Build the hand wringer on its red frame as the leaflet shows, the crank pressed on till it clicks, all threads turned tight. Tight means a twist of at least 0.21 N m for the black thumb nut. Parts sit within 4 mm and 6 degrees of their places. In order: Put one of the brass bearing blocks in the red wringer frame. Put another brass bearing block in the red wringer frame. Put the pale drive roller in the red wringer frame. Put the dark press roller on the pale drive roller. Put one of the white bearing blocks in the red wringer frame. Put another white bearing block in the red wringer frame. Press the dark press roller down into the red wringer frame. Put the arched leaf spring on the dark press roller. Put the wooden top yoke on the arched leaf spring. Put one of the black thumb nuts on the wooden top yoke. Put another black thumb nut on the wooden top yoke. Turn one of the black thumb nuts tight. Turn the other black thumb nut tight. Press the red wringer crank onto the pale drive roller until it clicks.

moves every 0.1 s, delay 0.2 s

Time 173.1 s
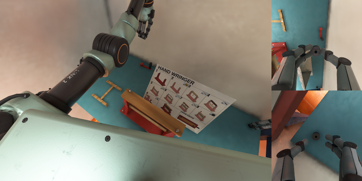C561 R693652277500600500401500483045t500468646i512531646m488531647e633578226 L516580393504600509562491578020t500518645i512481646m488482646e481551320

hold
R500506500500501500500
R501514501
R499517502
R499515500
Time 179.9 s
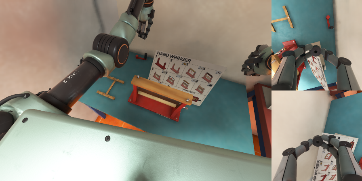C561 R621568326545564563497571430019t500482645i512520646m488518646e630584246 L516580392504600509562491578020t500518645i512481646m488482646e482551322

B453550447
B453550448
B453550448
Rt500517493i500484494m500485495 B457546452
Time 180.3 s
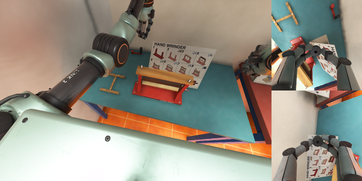C560 R622568326545564563497571430019t500482645i512520646m488518646e631585247 L517579393504600509562490578020t500518645i512481646m488482646e483551323

B459543455
B462540459
B466535463
B470531467
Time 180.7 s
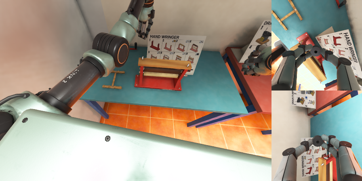C560 R622568326545564563497571430019t500482645i512520646m488518646e631585245 L517580393504600509562491578020t500518645i512481646m488482646e483550322

R500499499 Lt500483493i500516493m500513496 B476525473
B481520479
B486513485
B492507492
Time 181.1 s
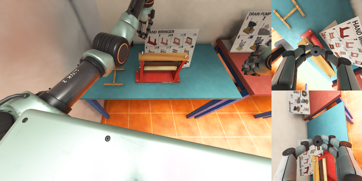C560 R622568326545564563497571430019t500482645i512520646m488518646e630585244 L517579393504599509562490578020t500518645i512481646m488482646e483550322

hold
hold
hold
hold
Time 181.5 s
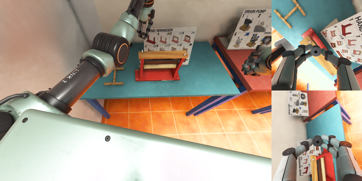C560 R622568326545564563497571430019t500482645i512520646m488518646e628584241 L517580393504600509562491578020t500519645i512481645m488482646e482550320

hold
hold
hold
hold
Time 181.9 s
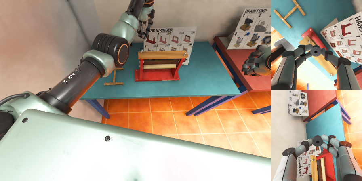C561 R622568326545564563497571430019t500482645i512520646m488518646e629584241 L517579392504600509562490578020t500519645i512481645m488482646e482551320

hold
hold
R501498512500501508500 L495512494497499501500
R503499527500502516500 L492525490495499502500
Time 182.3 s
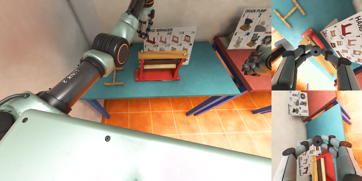C561 R622568326545564563497571430019t500482645i512520646m488518646e628584241 L517580392504600509562491578020t500519645i512481645m488482646e482550320

R501508540498503522500 L491530490494499502500
R496517548496503526500 L491525491494499502500
R492524549494503526500 L494514494
R489528548492504523500
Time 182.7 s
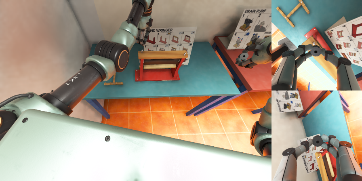C561 R622572342525577559473564428019t500482645i512520646m488518646e617590259 L514591389501600501561499579020t500519645i512481645m488482646e481557319

R484527545491505519500 L499499496
R478524543490504515500
R471519541489502511500 L498499498499500500500
R466515538488500508500
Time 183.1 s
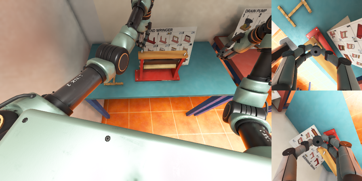C561 R617584360504588548453544423019t500482645i512520646m488518646e605589275 L513592388500600500561500579020t500519645i512481645m488482646e481559319

R462511534487498505500
R459508528486496503500
R458504521486495500500
R461502514486494497500
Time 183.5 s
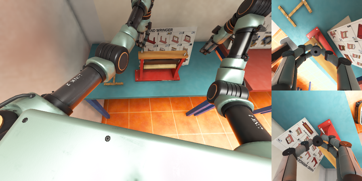C561 R601590376492595529451522416019t500482645i512520646m488518646e589579292 L513592388500600499561501579020t500519645i512481645m488482646e481558319

R467500507487493495500
R475499502489493494500
R485499498491495494500
R492499496493497495500
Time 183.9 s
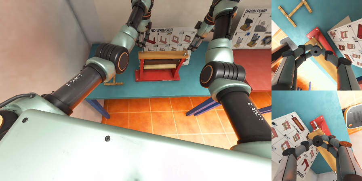C561 R587592381495600508460505409019t500482645i512520646m488518646e577563302 L514592388500600499561500579020t500519645i512481645m488482646e481558319

R497499496
R499499497
hold
hold
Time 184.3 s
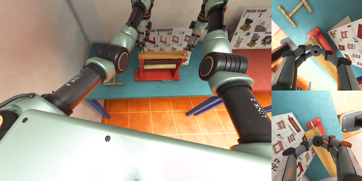C561 R584592381500600500464500407019t500482645i512520646m488518646e572556305 L514592388500600499561501579020t500519645i512481645m488482646e481558319

R499499498
Li500515495
hold
hold
hold
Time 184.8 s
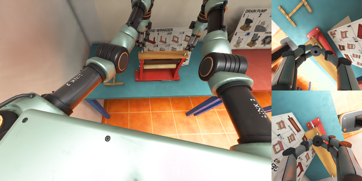C561 R583592381500600500463500407019t500482645i512520646m488518646e572556305 L514592388500600499561501579020t500518645i512481646m488482646e481558319

hold
R499498497
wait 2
R500506497 L499506497501500500500
R500513497 L499513497
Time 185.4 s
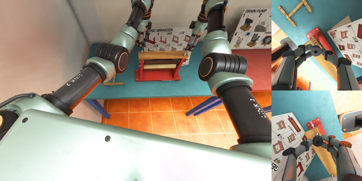C561 R583592381500600500463500407019t500482645i512520646m488518646e572556305 L513592388500600499561501579020t500518645i512481646m488482646e481558319

R500516498 L500515498
R499513498 L499512499
R499509497 L499509498
R499505498 L498505498
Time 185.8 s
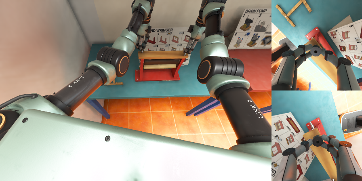C561 R584598381500600500463500407019t500482645i512520646m488518646e572559304 L514598388500600500561500579020t500518645i512481646m488482646e481562318

hold
L499500498
hold
hold
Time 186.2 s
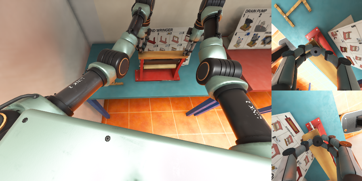C561 R584600381500600500463500407019t500482645i512520646m488518646e572561304 L513600388500600500561500579020t500518645i512481646m488482646e481563317

R499501497t500517494i500483493 L499501498
R499504497 L499503498
R499504498 L499504498
R499503498500501500500 L499503498
R499501498500506500500 L499501498501505500500
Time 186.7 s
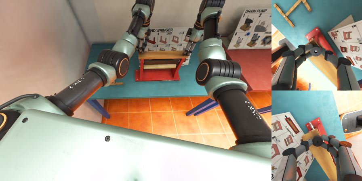C561 R584601381500600500463500407019t500481646i512519645m488517646e572562303 L514601388500600500561500579020t500518645i512481646m488482646e481564317

R500500497500514499500 L499499497501514500500
R500498497500531499500 L499499497500531500500
R500499497500547500500t500519492i500485494m500487495 L499499498500548500500
R500499497500554500500 L499499497500555500500
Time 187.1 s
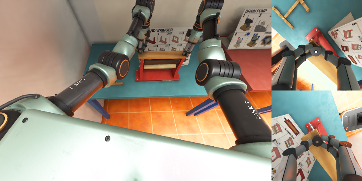C561 R583602381500600500454500411020t500481646i512519645m488517646e572562303 L514602387500600501568499573020t500519645i512481646m488482646e481565317

R500498496500557500500 L499499497500557500500
R500498496500556500500 L499499498500556500500
R500499496500557500500 L498499497500557499500
R499499496500557500500 L498499497500557499500
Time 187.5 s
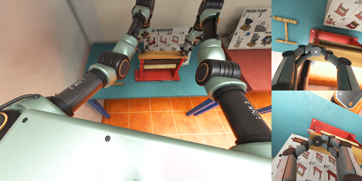C561 R584602380501600500406500466019t500481646i512519645m488517646e572562303 L514602387500600500600500506020t500519645i512481646m488482646e481565317

R499498496500557500500 L498499498500556500500
R498498496500557500500 L498499498501556500500
R498499496500556500500 L498499498501557499500
R498499497500557500500 L498499498500558499500
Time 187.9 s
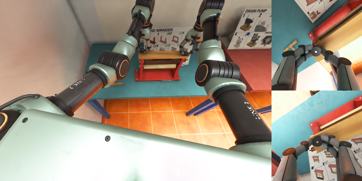C561 R584602380500600499413500549020t500481646i512519645m488517646e572563303 L514602387500600499571499429020t500519645i512481646m488482646e481565317

R498498497500556500500 L499499499500556500500
R498498497500555500500 L499499499500555500500
R497499498500557500500 L499499499500557500500
R497499498501557500500 L499499499500557500500
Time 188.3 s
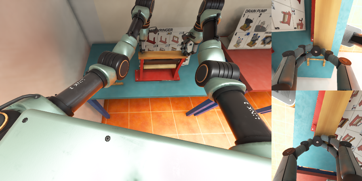C561 R584602380500600499478501597020t500481646i512519645m488518646e572563303 L513602387500600499495499400020t500519645i512482646m488482646e481565317

R498498498501556500500 L499499498500556500500
R498498499500556500500 L499499498500556499500
R498499499500556500500 L499499498500556499500
R498498499501557500500 L500499498500557500500
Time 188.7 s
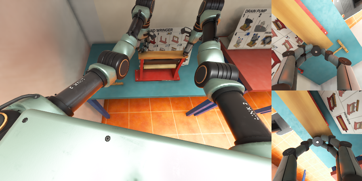C561 R583602380500600500559500581019t500482646i512519645m488517646e572564303 L513602387499600499422499438020t500519645i512482646m488483646e481565317

R499498499501556500500 L500499498500556500500
R499499499500556500500 L500499498500557500500
R499498499500555500500 L500499498500556500500
R500498499500557499500 L500499498500557500500
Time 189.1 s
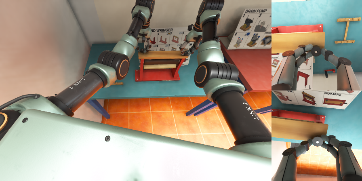C561 R583602380500600500600500509019t500481646i512519645m488517646e572564303 L513602387499600500402500518020t500519645i512482646m488483646e481565317

R500499498500557499500 L500499498500556500500
R500499498500557500500 L499499498500557500500
R500498498500557500500 L499499498500557500500
R500498498500557499500 L499499498500557500500
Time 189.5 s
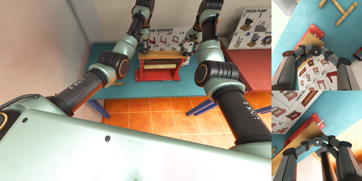C561 R583602380500600500567500426019t500482646i512519645m488517646e572563303 L513602387499600500455500590020t500519645i512482646m488483646e482565317

R500499497500539499500 L499499497500540500500
R500498497500516500500 L499499497500517500500
R500498497500504500500
hold
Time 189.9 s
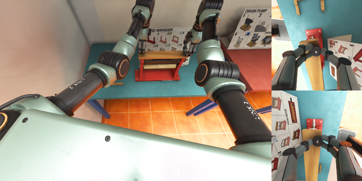C561 R583602380500600500509500400019t500481646i512519645m488517646e572563303 L513602387500600500519500598020t500519645i512482646m488483646e481565317

Rt500517493i500487495m500488496 Lt500483493i500513495m500511496
R500499497500498500500t500508497i500494498m500495498 L499499498500498500500t500492497i500506498m500505498
R499498497500496500500t500499500i500501500m500501500 L498499498500496500500t500501500i500499500m500499500
R499498497500496500500t500498500i500502500m500502500 L498499498501495500500t500502500i500498500m500498500
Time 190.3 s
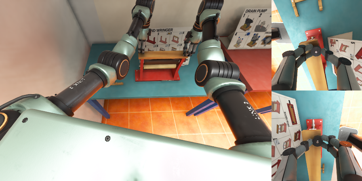C561 R583602380500600500505500400020t500481646i512519645m488517646e572563303 L513602387500600500522500597020t500519645i512482646m488482646e481565317

R499499497500495500500t500498500i500503500m500503500 L498499498501495500500t500503500i500497500m500497500
R499499497500493500500t500497500i500504500m500504500 L499499498500493500500t500503500i500496500m500497500
R498499497500490500500t500493499i500506500m500507500 L498500498500490500500t500506500i500495500m500493500
R498499497500476500500i500503500 L498499498500476500500
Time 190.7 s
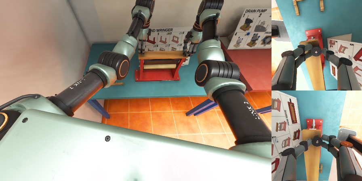C561 R583602380500600500511500401025t500478646i512521646m488519646e572563303 L513602387500600501516499599025t500522645i512480646m488480646e481565317

R499499497500458500500t500496500i500502501 L499499497500458500500i500497501m500496500
R499499497501447500500 L499498497500447500500t500501500
R499499497501445500500i500501501 L499499497500445500500
R500499497500443500500 L499499498500443500500
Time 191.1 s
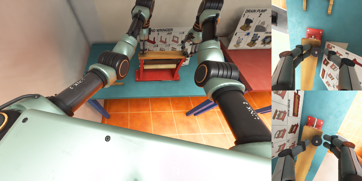C561 R583602380500600500555500416037t500472645i512526646m488526647e572564303 L513602387499600500470500595036t500528645i512474646m488474647e481565317

R500499498500444500500 L499499498500444500500
R500499498500445500500 L499499498500445500500
R500498497500445500500 L500499497500445500500
R500498497500445500500 L500499497500445500500
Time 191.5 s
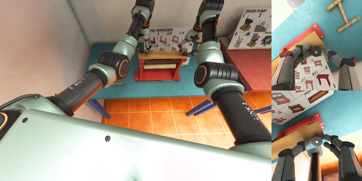C561 R583602380500600500597500475037t500472646i512526647m488526647e572564303 L513602387499600499413500550037t500528646i512474647m488474647e481565317

R500499498500443500500 L500499497500443500500
R500499498500444500500 L499499498500443500500
R500499498500445500500 L499499498500444500500
R500499498500444500500 L500499499500444500500
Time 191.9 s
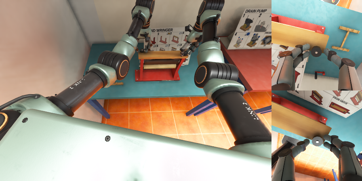C561 R583602380500600500583500555037t500472646i512526647m488526647e572564303 L513602387500600499405499469037t500528646i512474647m488474647e481565317

R500498498500444500500 L500499499500444500500
R500498498500444500500 L500498498500444501500
R500499499500444500500 L499499498500444501500
R500499499500443500500 L500499499501444500500
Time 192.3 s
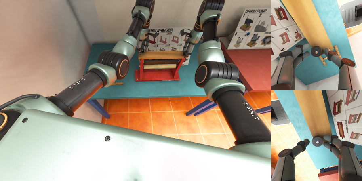C561 R584602380500600500516501599037t500472646i512526647m488526647e572563303 L514602387500600499459499409037t500528646i512474647m488474647e481565317

R500499499500444500500 L499499499501444500500
R499499499500445500500 L499499499500444500500
R499499498500445500500 L499499499500444500500
R498499498500444500500 L499499499500444500500
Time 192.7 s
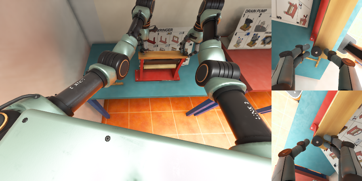C561 R584602380500600499437501578037t500472646i512526647m488526647e572562303 L514602387500600500540500408037t500528646i512474647m488474647e481565317

R498499498500442500500 L499499498500443500500
R498498499500442500500 L498498499500442500500
R499499498500442500500 L498499499500442500500
R499499498500442500500 L498499498501442500500
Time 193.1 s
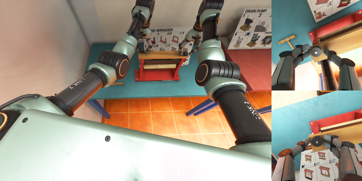C561 R584602380500600499400500504037t500472646i512526647m488526647e572562303 L514602387501600500595499469037t500528646i512474647m488474647e481565317

R498499498500443500500 L498499498500443500500
R498498498500443500500 L499499498500443500500
R498499497500459500500 L499499498500459500500
R499499497500483500500 L499499498500483500500
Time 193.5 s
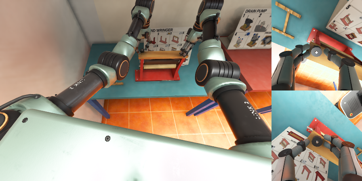C561 R584602381501600500432500427037t500472646i512526647m488526647e572562303 L513602387501600500585499553037t500528646i512474647m488474647e481565317

R499499498
hold
Rt500502500i500498500m500498500 Lt500498500i500502500m500502500
Rt500505500i500495500m500495500 Lt500495500i500506500m500505500
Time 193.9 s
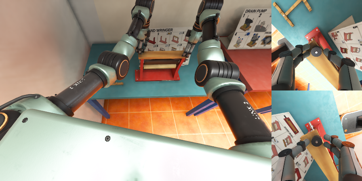C561 R583602380500600500464500407037t500472646i512526647m488526647e572563303 L513602387500600500559500580037t500528646i512474647m488474647e481565317

R499499498500501500500t500505500i500495500 L499499498500501500500t500495500
R499499498500502500500t500505500i500495500m500495500 L499499498500502500500t500495500i500506500m500505500
Rt500505500i500495500m500495500 L499499498500502500500t500495500i500506500m500505500
R499499497500502500500t500505500i500495500m500495500 L499499498500502500500t500495500i500506500m500505500
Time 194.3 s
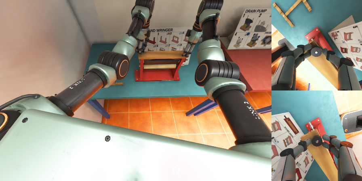C561 R583602381500600500463500407029t500476646i512522647m488522647e572562303 L513602387500600500560500580028t500523645i512479647m488478647e481565317

Rt500505500i500499500m500495500 Lt500499500i500506500m500501500
R500499498500504500500t500500499m500495500 L499499498500504500500t500498499i500502499m500501499
R500499498500508500500t500500499m500495500 L499499498500508500500t500492497i500505497m500506498
R500499498500523500500t500506498i500495499m500497499 L500499498500523500500t500486495i500509496m500510497
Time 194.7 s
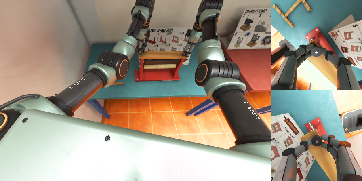C561 R583602380500600500460500408022t500479646i512520647m488517647e572562303 L513602387500600500563500578022t500521646i512483648m488480647e481565317

R500499498500542500500t500512496i500491497m500494497 L500499498500542500500t500488496i500508497m500509498
R501499497500553500500t500511497 L500499498500553500500
R501499497501557500500t500511496i500491497m500493497 L500498497500557500500
R500498497500557499500t500513496i500490497m500492497 L500498497500557500500t500488496i500509497m500509497
